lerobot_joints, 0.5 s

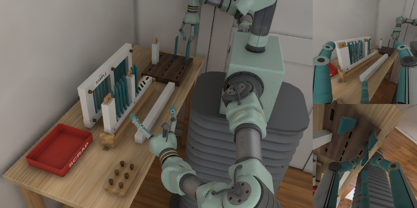R joints 96 92 -84 98 -124 126 -31, 332 -551 162, 1 15 -99, -100 10 0, 28, tips 0 -21 147, 19 11 146, -19 11 147. L joints 58 99 -101 138 -126 -41 -36, 321 234 197, 56 -83 6, -74 -46 50, 142, tips 0 82 147, 71 -41 147, -71 -41 147. Torso joints 342. Base. Camera 124 945 847, 20 -76 -61, -96 -27 2
{"right_j1.pos": 96.4, "right_j2.pos": 92.5, "right_j3.pos": -83.7, "right_j4.pos": 97.9, "right_j5.pos": -124.1, "right_j6.pos": 125.6, "right_j7.pos": -31.2, "right_grip.pos": 20, "right_thumb_x.pos": 0.0, "right_thumb_y.pos": -21.4, "right_thumb_z.pos": 146.7, "right_index_x.pos": 19.2, "right_index_y.pos": 11.2, "right_index_z.pos": 146.4, "right_middle_x.pos": -19.1, "right_middle_y.pos": 11.0, "right_middle_z.pos": 146.6, "left_j1.pos": 57.6, "left_j2.pos": 99.0, "left_j3.pos": -100.9, "left_j4.pos": 137.9, "left_j5.pos": -126.1, "left_j6.pos": -41.3, "left_j7.pos": -36.3, "left_grip.pos": 100, "left_thumb_x.pos": 0.0, "left_thumb_y.pos": 82.0, "left_thumb_z.pos": 146.6, "left_index_x.pos": 71.1, "left_index_y.pos": -41.0, "left_index_z.pos": 146.5, "left_middle_x.pos": -71.1, "left_middle_y.pos": -41.0, "left_middle_z.pos": 146.5, "t1.pos": 342.4, "forward.pos": 0.0, "left.pos": 0.0, "turn_left.pos": 0.0}

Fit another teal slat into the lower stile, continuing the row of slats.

{"right_j1.pos": 93.5, "right_j2.pos": 93.8, "right_j3.pos": -87.1, "right_j4.pos": 99.4, "right_j5.pos": -119.3, "right_j6.pos": 115.9, "right_j7.pos": -26.4, "right_grip.pos": 13, "right_thumb_x.pos": 0.0, "right_thumb_y.pos": -16.5, "right_thumb_z.pos": 146.7, "right_index_x.pos": 15.2, "right_index_y.pos": 9.2, "right_index_z.pos": 146.4, "right_middle_x.pos": -15.1, "right_middle_y.pos": 9.0, "right_middle_z.pos": 146.6, "left_j1.pos": 57.6, "left_j2.pos": 99.0, "left_j3.pos": -100.9, "left_j4.pos": 137.9, "left_j5.pos": -126.1, "left_j6.pos": -41.3, "left_j7.pos": -36.3, "left_grip.pos": 100, "left_thumb_x.pos": 0.0, "left_thumb_y.pos": 82.0, "left_thumb_z.pos": 146.6, "left_index_x.pos": 71.1, "left_index_y.pos": -41.0, "left_index_z.pos": 146.5, "left_middle_x.pos": -71.1, "left_middle_y.pos": -41.0, "left_middle_z.pos": 146.5, "t1.pos": 342.4, "forward.pos": 0.0, "left.pos": 0.1, "turn_left.pos": 0.0}
